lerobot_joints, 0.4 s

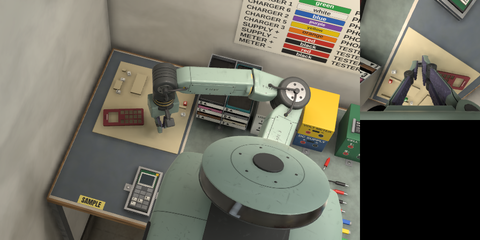R joints 15 99 -76 122 -75 97 -102, 496 288 67, 0 0 -100, -51 86 0, 9. Torso joints 577. Base. Camera -330 93 1525, 50 9 -86, 26 -97 5
{"j1.pos": 15.4, "j2.pos": 99.1, "j3.pos": -76.1, "j4.pos": 121.9, "j5.pos": -75.0, "j6.pos": 96.6, "j7.pos": -102.2, "grip.pos": 8, "t1.pos": 577.3, "forward.pos": 0.0, "left.pos": 0.0, "turn_left.pos": 0.0}

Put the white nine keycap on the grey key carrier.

{"j1.pos": 14.1, "j2.pos": 105.7, "j3.pos": -75.7, "j4.pos": 130.0, "j5.pos": -68.9, "j6.pos": 90.4, "j7.pos": -54.4, "grip.pos": 5, "t1.pos": 577.3, "forward.pos": 0.1, "left.pos": 0.0, "turn_left.pos": 0.0}
